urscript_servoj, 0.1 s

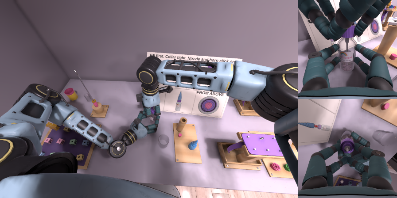R joints 98 -3 -102 83 100 -79 -131, 398 101 111, -1 -1 -100, -82 -58 1, 24, tips 19 -20 130, 19 21 130, -19 5 126, -19 -5 126. L joints 64 50 -130 126 -57 -72 -151, 406 86 47, 89 -44 -15, -44 -90 0, 33, tips 18 24 131, 19 -25 131, -19 -26 131, -19 25 130. Torso joints 626. Base. Head 17 52. Camera 125 24 559, 59 18 -79, 29 -96 0
servoj([1.7119, -0.0534, -1.7783, 1.4497, 1.7436, -1.3838, -2.2861]) # right
rq_move(199) # right
set_thumb([0.019, -0.020, 0.130]) # right
set_index([0.019, 0.021, 0.130]) # right
set_middle([-0.019, 0.005, 0.126]) # right
set_ring([-0.019, -0.005, 0.126]) # right
servoj([1.1228, 0.8664, -2.2719, 2.2069, -1.0012, -1.2523, -2.6387]) # left
rq_move(179) # left
set_thumb([0.018, 0.024, 0.131]) # left
set_index([0.019, -0.025, 0.131]) # left
set_middle([-0.019, -0.026, 0.131]) # left
set_ring([-0.019, 0.025, 0.130]) # left
set_torso([0.626])
set_base([0.000, 0.000, 0.0000])
set_head([0.2953, 0.9051])

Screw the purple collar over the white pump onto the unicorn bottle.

servoj([1.7421, -0.0769, -1.8168, 1.3896, 1.7952, -1.3534, -1.6384]) # right
rq_move(232) # right
set_thumb([0.019, 0.008, 0.117]) # right
set_index([0.019, -0.021, 0.106]) # right
set_middle([-0.019, -0.020, 0.109]) # right
set_ring([-0.019, 0.020, 0.109]) # right
servoj([1.1232, 0.8678, -2.2715, 2.2077, -0.9958, -1.2505, -2.6373]) # left
rq_move(213) # left
set_thumb([0.019, 0.004, 0.124]) # left
set_index([0.020, 0.007, 0.118]) # left
set_middle([-0.018, 0.007, 0.116]) # left
set_ring([-0.018, -0.007, 0.116]) # left
set_base([0.000, 0.000, -0.0001])
